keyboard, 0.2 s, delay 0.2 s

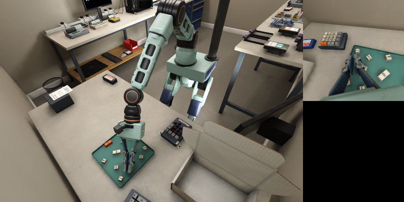R -132 606 252, -14 75 -65, -98 0 22, 5. Base. Camera 642, -5 70 71, 100 7 0

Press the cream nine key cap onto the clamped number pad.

> d22 r5 w25 q3 z21
